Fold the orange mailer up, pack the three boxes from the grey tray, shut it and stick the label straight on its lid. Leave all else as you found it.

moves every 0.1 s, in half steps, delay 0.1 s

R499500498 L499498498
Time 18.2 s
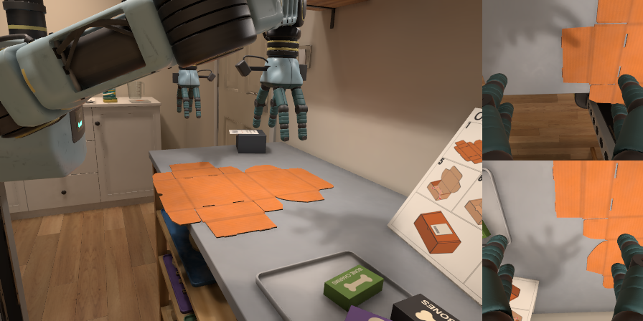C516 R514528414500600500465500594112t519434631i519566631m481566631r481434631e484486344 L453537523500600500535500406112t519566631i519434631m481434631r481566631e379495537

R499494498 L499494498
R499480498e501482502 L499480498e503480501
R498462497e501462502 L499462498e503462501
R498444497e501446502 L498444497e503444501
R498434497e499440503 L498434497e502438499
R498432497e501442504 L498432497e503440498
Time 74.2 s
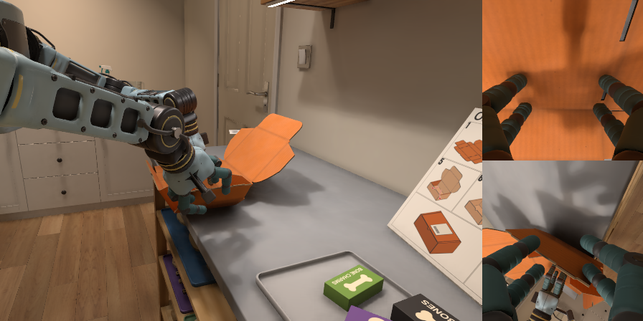C516 R480559401527571565424557470045t518468631i519529630m481534631r481468631e426495305 L468577473522597509464500593074t518546630i519455630m481456632r481544632e395526515

R472450585463512531500r500503500e602520573
R472460585454516525500m500502500e616514593
R472470583452516519500m500499500e616508612
R478480564460514513500m500497500e592498601
R486490536471510508500m500495500e557500568
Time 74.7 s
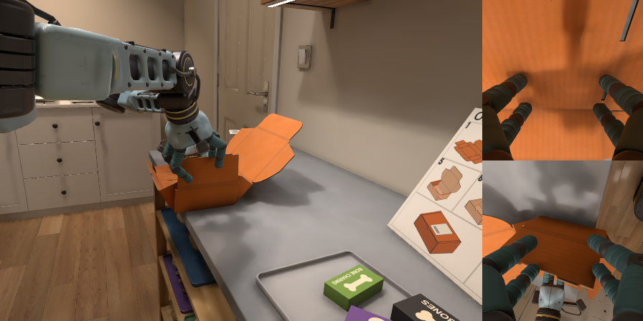C516 R474549418515589543412532465051t518466631i519534631m481543631r481465631e448498323 L468577473522597508464500593074t518546630i519455630m481456632r481544632e395526515

R500496486487506502500m500494500e507496510
R508496441498502497500m500493500
R489486418495502493500m500493500
R461476427488504494500m500494500
R436482488479504498500
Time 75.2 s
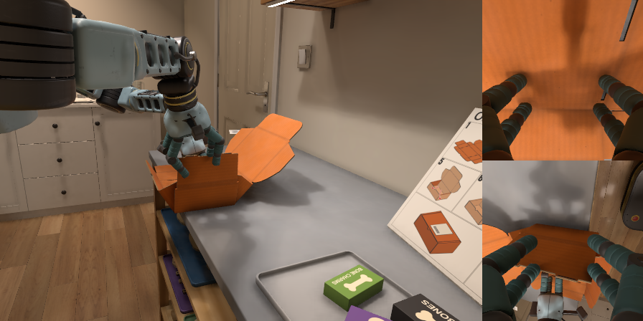C516 R472547411517592534411529465051t518466631i519534631m481535631r481466631e444496318 L468577473522597508464500593074t518545630i519455630m481456632r481544632e395526515

R424498552472506502500m500499500
R421512604469506507500e605508651
R421520621465506510500m500501500e605504686
R421536618465504517500e581510690
R425556603466502528500
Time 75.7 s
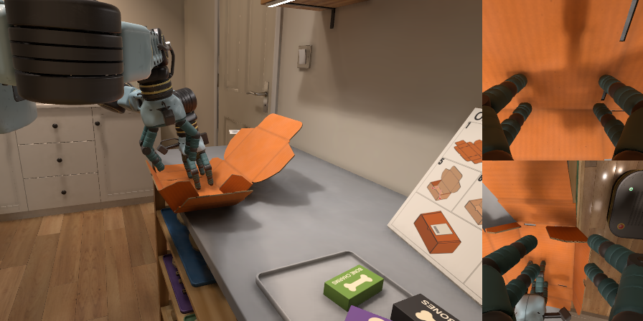C516 R458548423515598515409519464051t518466631i519534631m481533631r481466631e460497344 L468577473522597508464500593074t518545630i519455630m481456632r481544632e395526515

R439590574468500544500
R456614542472500554500
R478614520482500544500
R498598508
R527570511
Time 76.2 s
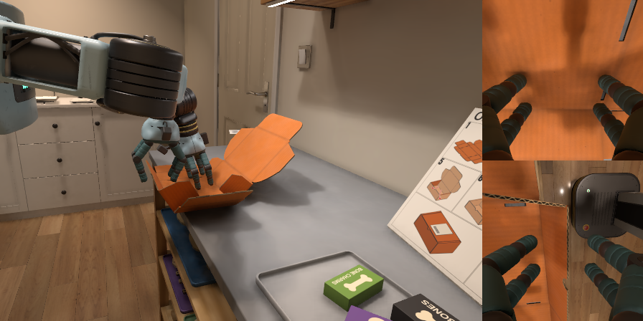C516 R447567435486599494408485464051t518466631i519534631m481534631r481466631e462508363 L468577473522597508464500593074t518545630i519455630m481456632r481544632e395526515

R550548519
R563532524
R564528526 L496512501500500500500
R550526519 L483488500498500504500t500502501i500498501m500497500r500503500
R530528511 L472464498496498508500t500507501i500494501m500493500r500507500
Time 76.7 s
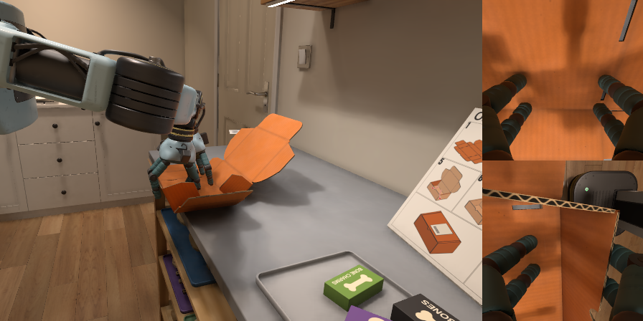C516 R457576439483598493409482464052t518466631i519534631m481534631r481466631e461511368 L468577473522597508464500593074t518545631i519454630m481456632r481544632e395526516

R512520504 L473460499t501509500i500492500m500490499r500510499
Rt500497501 L483470500498498504500t500507500i500493500
Rt500495501r500495501
R502516499498500501500r500494501 Lt500502500m500498500
Rt500494502i500498501m500498500 L502500499r500501500
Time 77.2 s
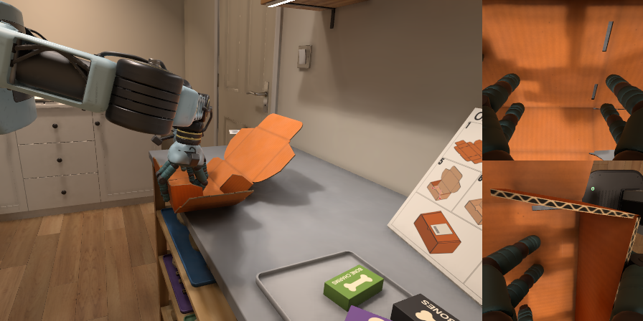C516 R460577440485599494408484464049t518470630i519535631m481536631r481470630e461511368 L464572473519598507463501593091t518554631i519447631m481447631r481553631e395525517

Rt500493502m500497500r500492502
Rt500492502r500491502 L490486510495482506500
Rt500491501m500496499r500491501 L472460529484452516500
Rt500490501r500490501 L458442551476424524500e476488529
Rt500489501r500489501 L451440566471406528500e468490534
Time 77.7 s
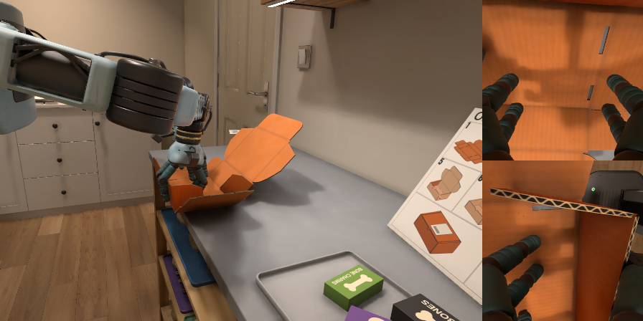C516 R459577440485599494408484464049t518470631i519535632m481535631r481470631e461511368 L462570474515599506454502589092t518554631i519446631m481446631r481554631e394525518

Ri500497500m500497500 L451448570469396529500e458488541
Rt500488501r500488501 L450458571469392526500e449484550
Ri500498499 L445468568472388522500e436488554
Rt500487501r500487501 L435480560475386517500e417496555
Rr500487501 L427502549481386511500
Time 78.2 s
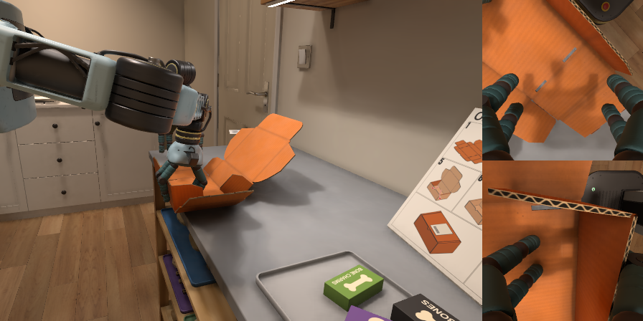C516 R459577440485599494408484464049t518469631i519534632m481534631r481469631e461511368 L451560487500599488407504537092t519554631i519446631m481446631r481554631e385522527

Rt501486501r500486501 L421528533486388507500
Rr500486501 L436554513491406504500
Rt500486501 L464572491495440503500
Ri500501500m500499500 L491568480
Rt500490501 L503546483
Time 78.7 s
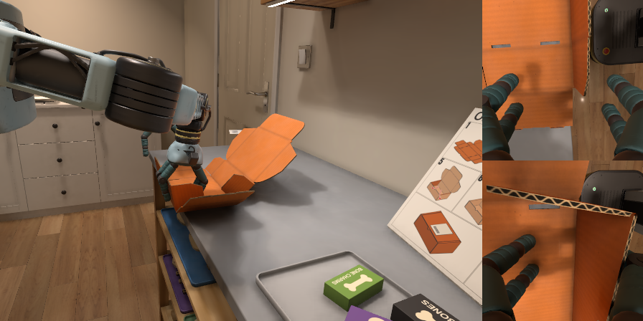C516 R459577441486599494408485464053t519464631i519533631m481532631r481464631e461511368 L438567492508598480406500465092t519554631i519446631m481446631r481554631e365526534

Rt500494500i500499500m500498500r500495500 L506522491
Rt500503500i500493500m500493500r500505500
Rt500506499i500489499m500489499r500510499
Rt500507499i500488498m500488498r500511499
Rt500505500i500491499m500491499r500508500
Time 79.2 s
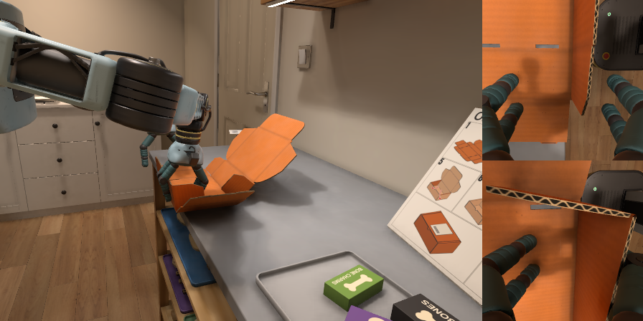C516 R460577441486599495408485464048t519467630i519531631m481531631r481467630e461511368 L438571491507598480407500463092t519554631i519446631m481446631r481554631e365527533

Rt500502500i500494499m500494499r500504500
Rt500500501i500497500m500496500r500499501
Rt500499501i500499500m500498500r500496501 L524502510499500498500
Rm500499500r500495501 L566506532496500498500
Ri500499500m500499500 L597508535492500496500
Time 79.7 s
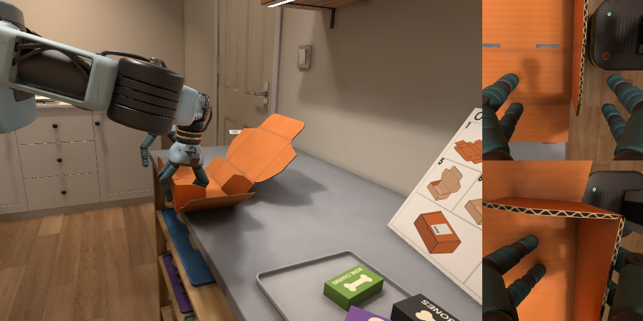C516 R460577441486599494408485464047t519467630i519530631m481530631r481472630e461511369 L440571492508598480407500463092t519554631i519446631m481446631r481554631e367527532

Rt500499501i500499500m500499500r500494501 L604508513489500495500
Ri500499500m500499500 L586506479489500495500
Rt500498501 L563504451489500495500
Ri500499500m500499500 L533502463488498494500t500497500
L502502506484498491500t500496501
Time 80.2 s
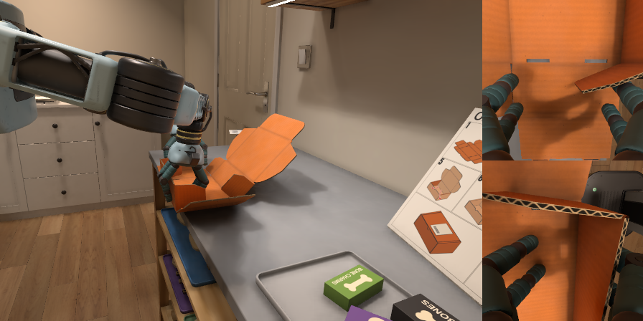C516 R460577441486599494408485464047t519467630i519531631m481531631r481472630e461511369 L457572491509596472407499464095t518557631i519446631m481446631r481554631e379529526

Ri500499500 L478500552482498491500
Ri500499500m500499500 L465500580480500489500
L463498587479500490500
Ri500499500 L462498589480500492500t500501500
Rr500494501 L496498588480500492500
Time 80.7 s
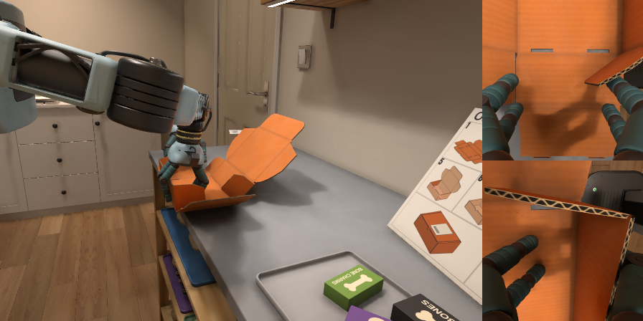C516 R460577441486599494408485464048t519467630i519532631m481532631r481472630e461511369 L453572500515591461407500464091t518553632i519446631m481446631r481554631e370529531

L556500590480500492500
L611500579483500493500
L642500560
L632500515496498498500
L597502450
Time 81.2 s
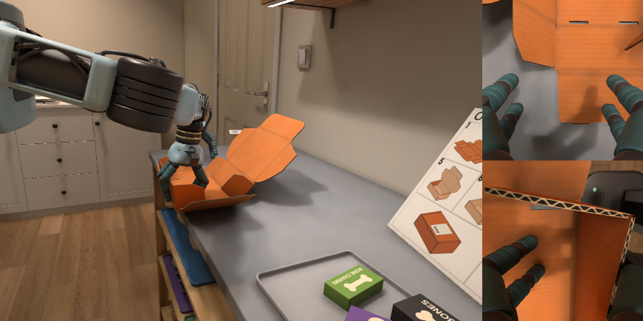C516 R460577441486599494408485464049t519467630i519532631m481532631r481472630e461511368 L468572518520583448407499464092t518554631i519446631m481446631r481554631e386524525

L536502414506506501500e524502476
L458502422510522500500
L403502441514532503500
L385504443523536506500
L400506430533528509500
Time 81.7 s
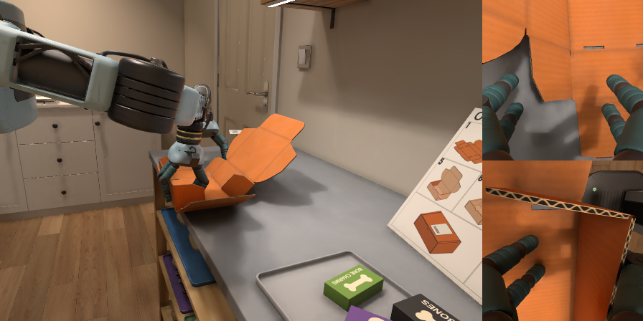C516 R460577441486599494408485464049t519467630i519532631m481532631r481472630e461511369 L469573507515585450404501471092t518554631i519446631m481446631r481554631e385526524

L429508415537510511500
L460510404535488512500
L492510391530468511500i500503500
L514510388526464509500i500504501
L528506393520474508500
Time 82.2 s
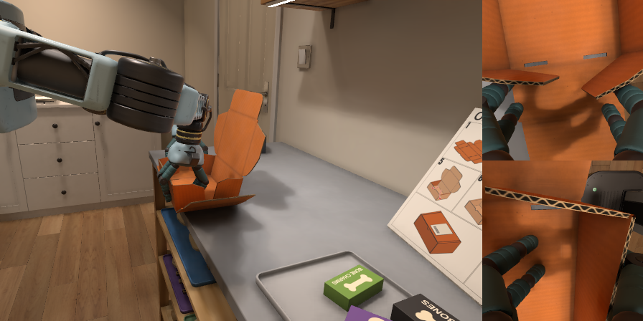C516 R460577441486599494408485464049t519467630i519532631m481532631r481472630e461511369 L455574492508595471403500474095t518554631i519443630m481446631r481554631e378529527

L528504415516488506500i500502501
L520502445t501501499
L504500488503500501500
L485500537495500496500i500499500
L469496582485500493500t501502500e433490554
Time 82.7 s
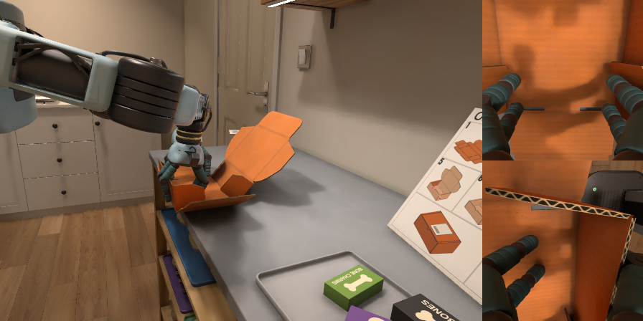C516 R460577441486599494408485464049t519467630i519532631m481532631r481472630e461511369 L459575477507598482407500464089t518554631i519448632m481446631r481554631e387531519

L456494616476500490500i500498499
L454490627462500487500t501512499i500487499m500490500r500510500
L461488619445500480500t500512500i500486499m500488500r500512500
L478488598430502476500t499509500
L504494568422506472500i500495500r500505500
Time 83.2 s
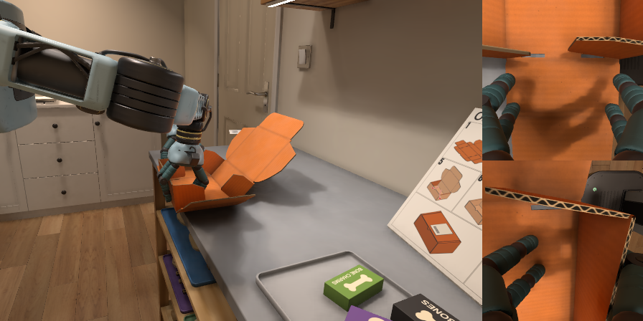C516 R460577441486599494408485464049t519467630i519532631m481532631r481472630e461511369 L451574499515590458407499464112t519565631i519437631m481437631r481563631e366529532

L528502537417510472500
L549510507415514472500
L558514489420514473500
L554514480431514477500
L543510478449510482500
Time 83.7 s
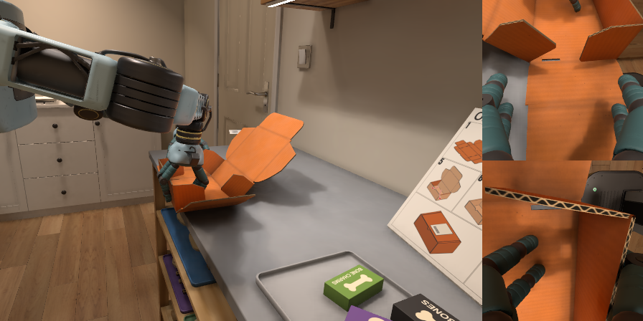C516 R460577441486599494408485464049t519467630i519532631m481532631r481472630e461511369 L458573504523548416404499473112t518566631i519434631m481434631r481566631e377534523

L525506480469506490500
hold
hold
hold
hold
